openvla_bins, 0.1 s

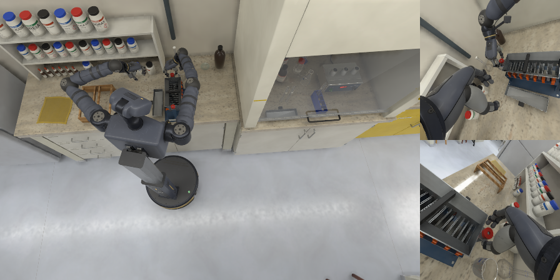R -286 -491 1759, 0 35 94, -99 11 -4, 38, tips 14 20 124, 24 73 125, 6 73 125, -10 40 66, -22 40 59. L -465 -424 1563, 1 36 93, -64 72 -27, 46, tips 15 -16 124, 24 -77 126, 7 -77 125, -10 -40 66, -21 -39 60. Base. Camera 1690, -1 -36 -93

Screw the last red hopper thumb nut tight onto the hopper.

128 128 128 128 128 128 101 128 128 128 128 128 128 128 128 128 128 128 128 128 128 128 128 128 128 128 128 128 122 128 128 128 128 128 128 128 128 128 128 128 128 128 128 128 128 128 128
